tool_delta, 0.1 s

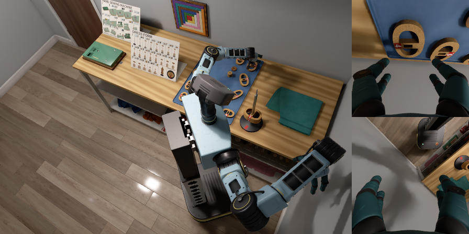R 345 1012 306, 0 100 0, -25 0 97, 112, tips 19 -66 131, 19 66 131, -19 66 131, -19 -66 131. L 323 1427 1284, 24 81 54, -91 0 41, 84, tips 19 50 131, 19 -50 131, -19 -51 131, -19 50 131. Base. Camera 1504, -14 85 51, 99 16 0

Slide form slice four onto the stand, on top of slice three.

R499498501500500500500 L500498499500500500501i500500500m500499500r500500500 B500500500
